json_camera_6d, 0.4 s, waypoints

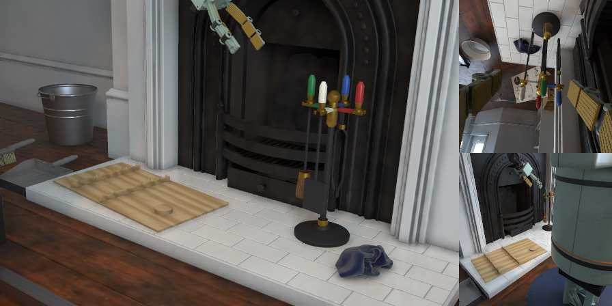R 50 -328 1676, 54 83 -17, 59 -22 77, 120. Base. Camera 794, 3 -95 -30
{"arm": {"position": [0.050, -0.328, 1.676], "rotation": [-0.602, 0.517, 0.609, 0.591, -0.224, 0.775], "gripper": 0.120}, "base": [0.000, 0.000, 0.000]}

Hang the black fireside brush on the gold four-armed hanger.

{"done": true}
